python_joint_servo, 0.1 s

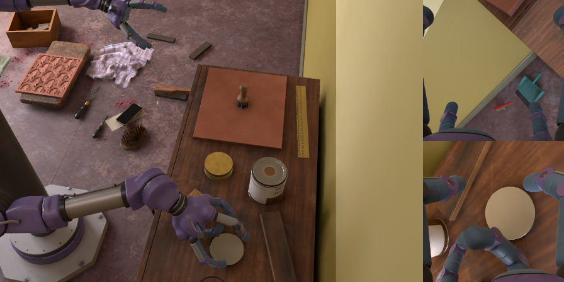R joints 11 35 86 32 -68 -132, 693 -594 860, 62 -33 -71, -63 32 -71, 19, tips 0 -65 179, 67 0 179, 0 -25 114, -67 0 179. L joints -11 36 103 91 -33 44, 634 317 903, 82 -47 -32, -51 -86 -6, 195, tips 0 110 179, 110 0 179, 0 -110 179, -110 0 179. Camera 521 -1077 1960, 15 59 -79, 97 -23 1
right.servo_j([0.188, 0.611, 1.504, 0.560, -1.179, -2.295])
right.gripper.move(0.019)
right.move_thumb(0.000, -0.065, 0.179)
right.move_index(0.067, 0.000, 0.179)
right.move_middle(0.000, -0.025, 0.114)
right.move_ring(-0.067, 0.000, 0.179)
left.servo_j([-0.184, 0.624, 1.803, 1.583, -0.581, 0.774])
left.gripper.move(0.195)
left.move_thumb(0.000, 0.110, 0.179)
left.move_index(0.110, 0.000, 0.179)
left.move_middle(0.000, -0.110, 0.179)
left.move_ring(-0.110, 0.000, 0.179)

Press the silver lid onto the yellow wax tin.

right.servo_j([0.174, 0.602, 1.480, 0.536, -1.134, -2.309])
right.move_thumb(0.000, -0.064, 0.179)
right.move_middle(0.000, -0.025, 0.113)
right.move_ring(-0.067, 0.000, 0.180)
